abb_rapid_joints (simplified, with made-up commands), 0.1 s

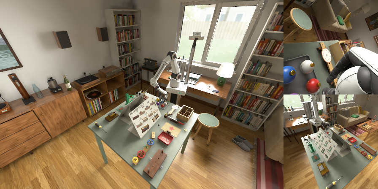R joints 30 20 120 -111 -77 32, 501 -72 100, 37 11 -92, -21 98 4, 3, tips 22 49 176, 23 84 178, 9 62 105, -14 57 94, -30 55 85. Torso joints 581. Base. Camera 1767 191 1064, -76 -34 -56, -40 92 -1
MoveAbsJ [30.1,19.8,119.7,-110.5,-76.9,31.7], v10, fine, tool0;
g_MoveTo 3.0;
Set_thumb [21.6,48.6,176.2];
Set_index [22.7,83.9,177.7];
Set_middle [8.7,61.9,105.5];
Set_ring [-14.0,56.7,93.5];
Set_little [-30.3,55.4,84.9];
Set_torso [581.3];
Set_base [0.0,0.0,0.0];

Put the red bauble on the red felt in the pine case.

MoveAbsJ [29.7,21.6,120.3,-110.2,-74.7,29.2], v150, fine, tool0;
g_MoveTo 3.4;
Set_thumb [21.4,48.2,176.7];
Set_index [22.5,84.5,177.8];
Set_middle [8.8,61.5,105.6];
Set_ring [-14.1,56.7,93.6];
Set_little [-30.0,55.4,85.0];
Set_base [-0.1,0.0,0.0];
